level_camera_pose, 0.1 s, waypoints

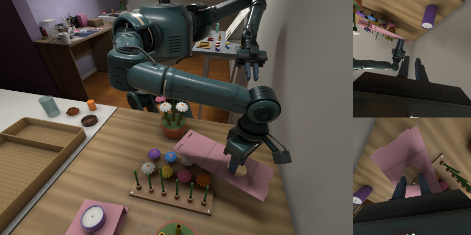R 174 408 285, -1 100 0, -76 -1 -64, 31. L 291 290 597, -11 43 -90, 99 4 -10, 17. Base. Camera 517, 0 64 77, 100 -1 0
R543602321499600500424499436031 L573573399489543410599504490017 B500500500

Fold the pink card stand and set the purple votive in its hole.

R542601323499600500438500421035 L573573401489533406595530499017
